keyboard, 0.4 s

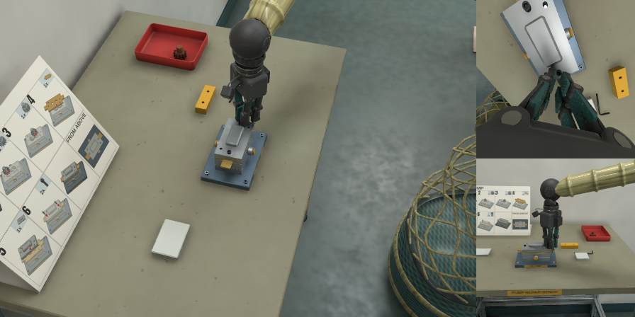R 25 1037 1024, 0 100 1, -53 -1 85, 11. Camera 1132, 0 76 65, 100 0 0

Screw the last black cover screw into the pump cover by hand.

> a9 r1 w8 q33 z12
